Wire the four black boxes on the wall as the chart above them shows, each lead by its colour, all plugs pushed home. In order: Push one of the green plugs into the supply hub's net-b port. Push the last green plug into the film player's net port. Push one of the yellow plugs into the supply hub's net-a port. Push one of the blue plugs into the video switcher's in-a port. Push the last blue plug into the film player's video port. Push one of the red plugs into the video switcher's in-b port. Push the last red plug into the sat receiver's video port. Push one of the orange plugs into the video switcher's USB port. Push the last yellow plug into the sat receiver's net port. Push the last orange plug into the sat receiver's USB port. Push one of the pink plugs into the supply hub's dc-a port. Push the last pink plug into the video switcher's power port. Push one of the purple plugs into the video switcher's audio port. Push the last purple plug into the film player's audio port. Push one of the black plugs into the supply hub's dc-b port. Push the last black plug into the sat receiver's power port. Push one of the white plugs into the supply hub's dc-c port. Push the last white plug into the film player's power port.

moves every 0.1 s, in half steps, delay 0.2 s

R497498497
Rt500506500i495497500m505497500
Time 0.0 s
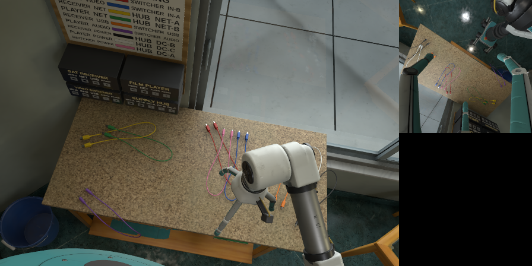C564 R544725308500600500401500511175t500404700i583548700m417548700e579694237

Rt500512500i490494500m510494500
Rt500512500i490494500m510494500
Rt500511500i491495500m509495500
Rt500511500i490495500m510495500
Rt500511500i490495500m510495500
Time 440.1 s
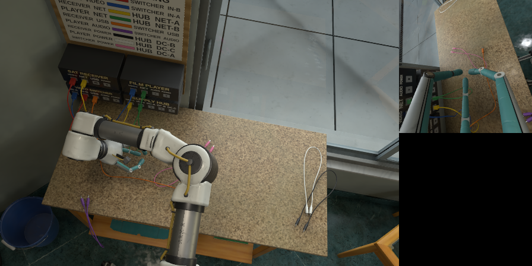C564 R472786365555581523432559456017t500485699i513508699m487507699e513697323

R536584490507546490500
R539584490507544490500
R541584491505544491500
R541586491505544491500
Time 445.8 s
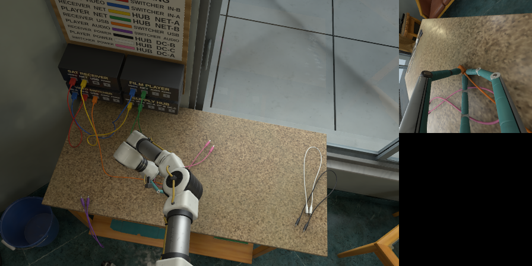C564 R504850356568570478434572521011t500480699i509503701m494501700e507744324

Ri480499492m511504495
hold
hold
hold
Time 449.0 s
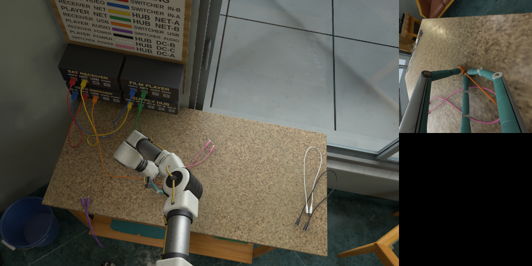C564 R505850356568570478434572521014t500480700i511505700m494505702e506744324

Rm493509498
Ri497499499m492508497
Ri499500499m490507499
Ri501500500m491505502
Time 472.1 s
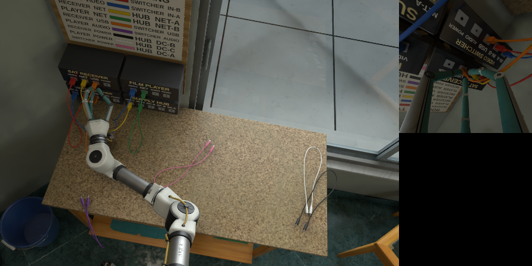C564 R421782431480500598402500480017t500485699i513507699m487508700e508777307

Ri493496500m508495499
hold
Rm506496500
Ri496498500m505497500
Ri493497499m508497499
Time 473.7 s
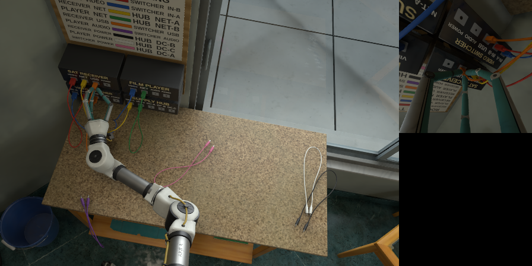C564 R420782431480500598402500480007t500485699i507503700m493503699e508777308

R505496507
R506496508i497500500m502500500
R508496512i495500499m503500500
R508496515i493499499m505498500
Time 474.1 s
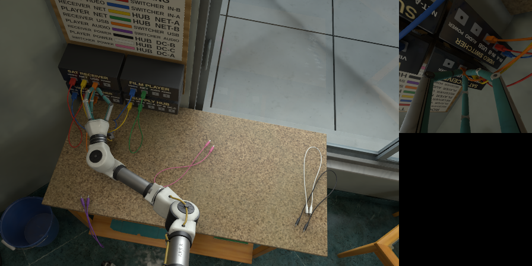C564 R421782431479500598402500479008t500485699i508503700m493503699e508777308

R506496517i490496498m507495499
R505498515i488493497m510493498
R505498518i486491495m512490496
hold
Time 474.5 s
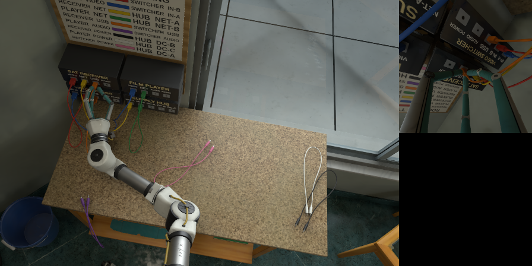C564 R421781432479500598402500479011t500485699i508506701m492506701e508776308

hold
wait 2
R509498517i499500500m502500500
R509498514i500500501m500500501
R508498510t500499500i501500500m499500500
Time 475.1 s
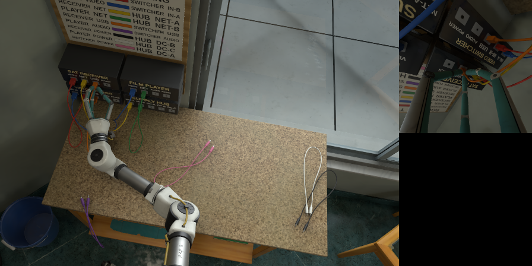C564 R421781432478500598402500478009t500485699i508503700m491503700e508776308

R504498501t500498500i501499500m498499500e504494504
R505498491t500497500i502499500m498499500
R502496474t500497500i501500499m500500499
R503494449t500499500m500500499
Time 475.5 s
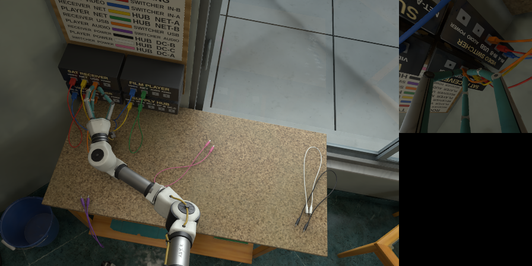C564 R422781432479500598402500479014t500484699i511505701m488505701e509776308

R505490432t500502500
R512488419t500503500i503503500m497503500
R513486409t500503500i502503500m498503500
R514484404e549520467
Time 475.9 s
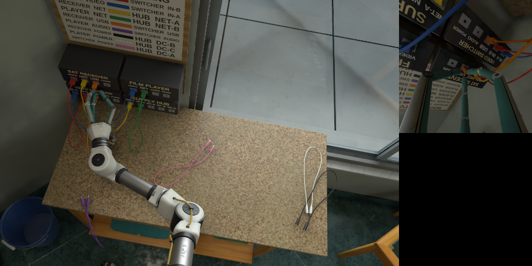C564 R423781426480500598402500480016t500482699i511505700m488505700e513778306

R511484407m501500499e544516470
R509486425e533512476
R504490445e523510481
R503494467
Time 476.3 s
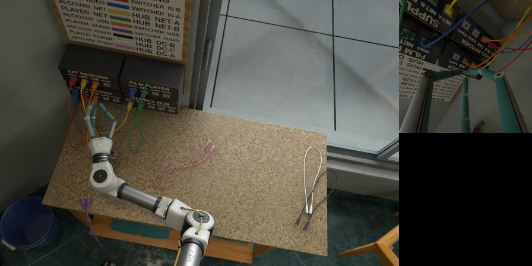C564 R426779410480501598402500480017t500485699i513507700m486507700e522782300

hold
hold
hold
hold
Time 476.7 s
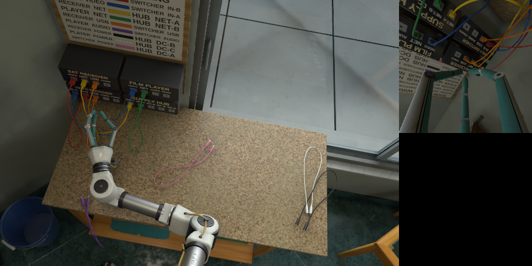C564 R428778403480500598402500480017t500485699i513507700m487507699e525783298

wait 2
R513502495497500494500
R532508491492500488500
R559516486486500479500
R580522481482500470500e579466488
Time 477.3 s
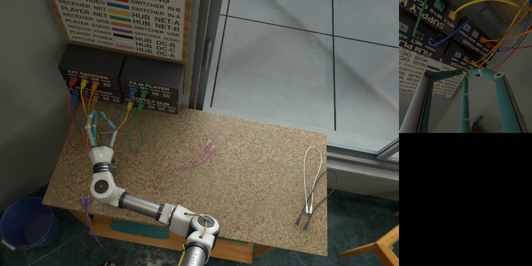C564 R429778402480502598402502480017t500485699i513508700m487507699e525783297

R595526479478502464500e590454487
R601528478476502462500
R604530478474502460500
R604530478474500460500
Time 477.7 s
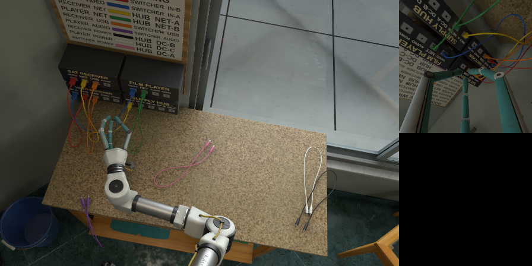C564 R444783400482515597404517479017t500485699i513508700m487507699e537778295

R604530478474502460500
R604532478474502460500e570440483
R601532478474502460500
R601536478474502460500
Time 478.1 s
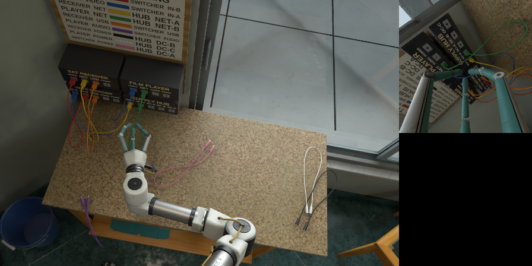C564 R463790396488534593410536476017t500485699i513508700m487507699e552769292

R601542478474502460500
R601550478474502460500
R602556480474500460500
R601560481474500460500e533464481
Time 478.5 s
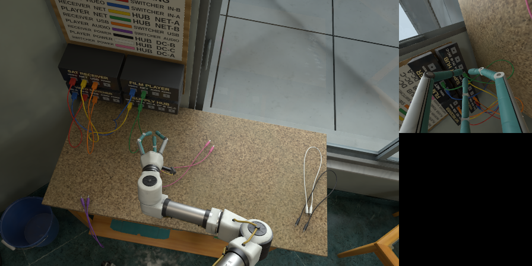C564 R482799392499549587421553470017t500485699i513508700m487507699e562760289

R602562480474502460500e528468485
R601562481475502459500e522472488
R600564480474502460500
R601566481474502460500
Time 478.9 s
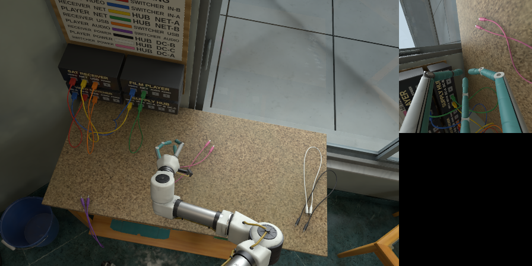C564 R502811389513560579436566461017t500485699i513508700m487507699e568754286

R600568480474502460500
R595566481476502462500
R581566482479502467500
R564566486483500474500
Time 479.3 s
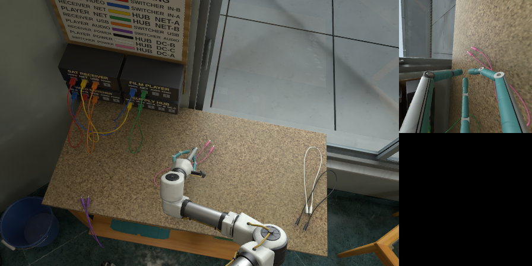C564 R521823385529566569452573451017t500485699i513508700m487507699e570751284

R539558490491500483500
R520544493495500490500
R506524497
hold
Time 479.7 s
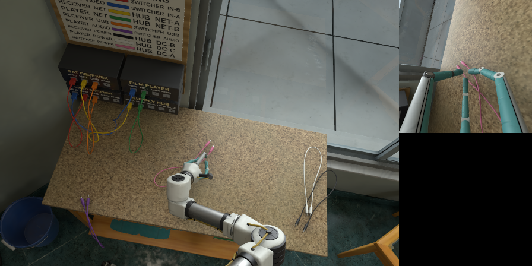C564 R533835383539567563463574444017t500485699i513508700m487507699e570753284

R499500499
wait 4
R500500506
R503506514
R511512526500498500500
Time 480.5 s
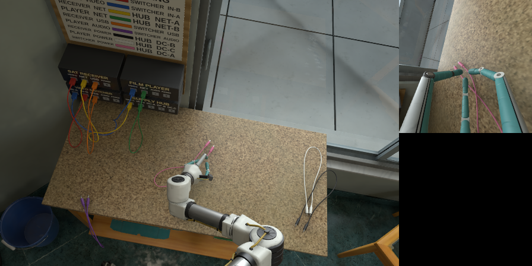C564 R533837383540567563464575444017t500485699i513508700m487507699e569754284

R517518535
R519522542499496499500e489498515
R521524546
R521524546500496500500
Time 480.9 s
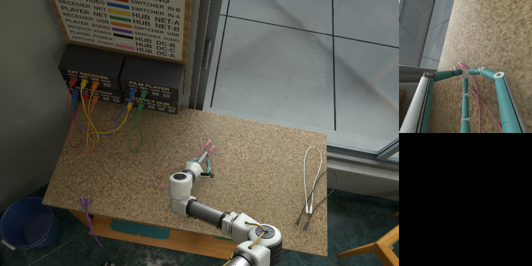C564 R535839387539567563464574444017t500485699i513508700m487507699e568755285

R519524539
R514524529500498500500
R511522521500498500500
R506522514
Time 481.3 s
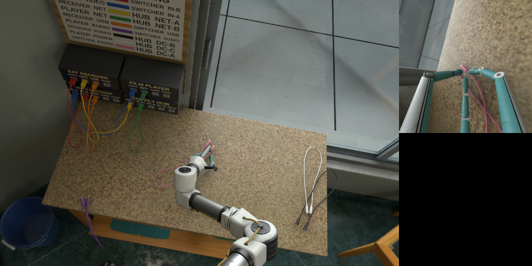C564 R539844395538567564465574443017t500485699i513508700m487507699e565756288

R503520506
R500516503
R500510500
hold
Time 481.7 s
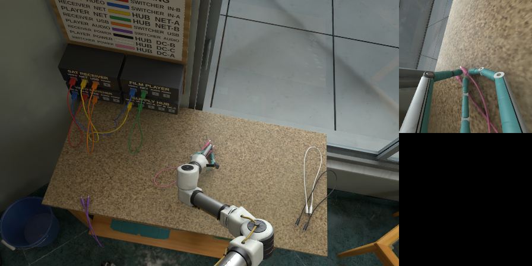C564 R540849399538567564466574442017t500485699i513508700m487507699e563758289

R499502499i500501500
Ri499502500m499502501
hold
hold
Rt500501500i482492495m517492495
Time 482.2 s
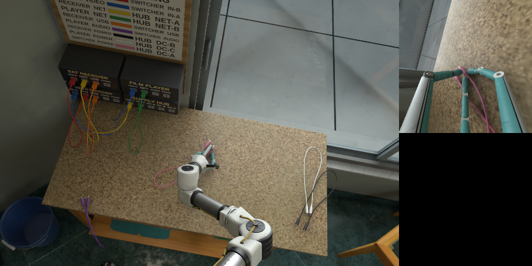C564 R541850399538567564466574442015t500485699i513506699m488506699e562758289

hold
Rm515493496
Ri488499497m512499497
Rt500501500i489501497
hold
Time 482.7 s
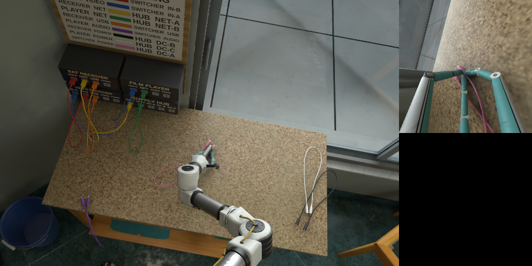C564 R541851399537567564466574442006t500486699i507500698m493500698e562759289

Ri488499496
hold
hold
hold
hold
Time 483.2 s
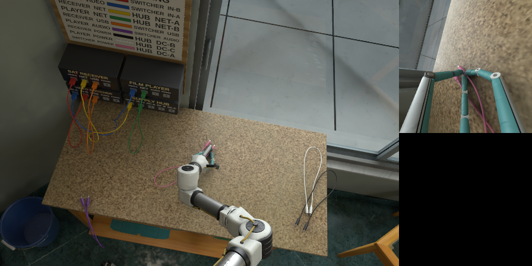C564 R541851399537567564466574442005t500487699i507501699m493501699e562758289

R499496499
hold
R500496500
hold
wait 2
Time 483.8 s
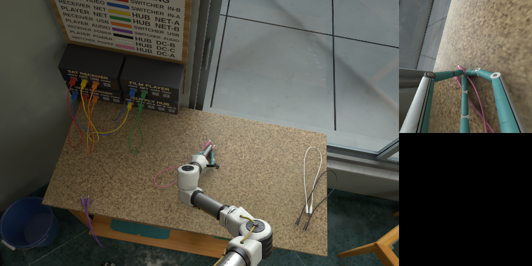C564 R541850399537567564466574442005t500487699i507501699m493501699e562758289

R497492497
R497488497
R495476493
R494464492
R492452488
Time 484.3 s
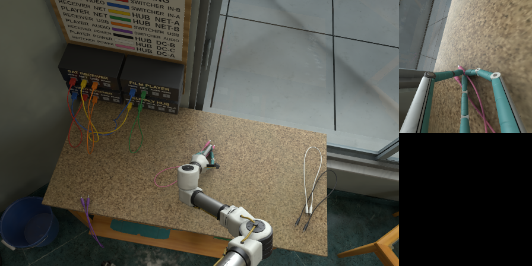C564 R541850399538567564466574442005t500487699i507501699m493501699e563758289

R491446486
R491452489
R492462490
R494478495
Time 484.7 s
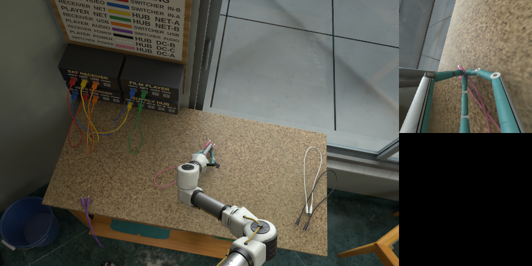C564 R540843397537567564466574442005t500487699i507501699m493501699e565755288

hold
R499494499
hold
hold
